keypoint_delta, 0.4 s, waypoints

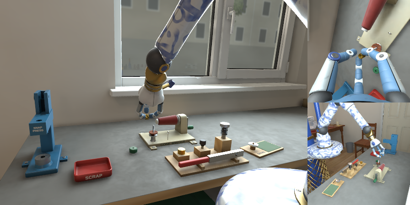R -20 203 721, -14 79 60, 17 61 -77, 14, tips 0 -14 146, 14 8 148, -14 8 147. Base. Camera 325, 1 22 98, 100 -3 0

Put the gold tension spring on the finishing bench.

R436537509489501494491496502t500500500i497499498m503499499 B500500500
